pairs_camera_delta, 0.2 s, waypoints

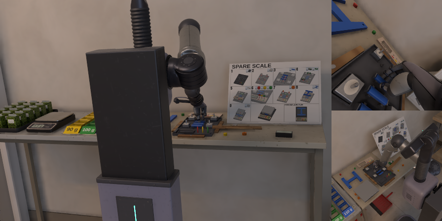R 163 50 1855, 9 96 26, 42 -27 87, 6, tips 11 31 103, 20 49 105, 4 51 104, -8 36 48. Base. Camera 550, -8 -96 -25

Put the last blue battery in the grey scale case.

position x=+1 y=+12 z=+2 rotation rx=-0.4 ry=-0.1 rz=+0.2 grip=-6 thumb thumb_x=+10 thumb_y=+42 thumb_z=-33 index index_x=-5 index_y=-25 index_z=-15 middle middle_x=+0 middle_y=-23 middle_z=-14 ring ring_x=+0 ring_y=+0 ring_z=-1 | base forward=+0 left=+0 turn_left=+0.0
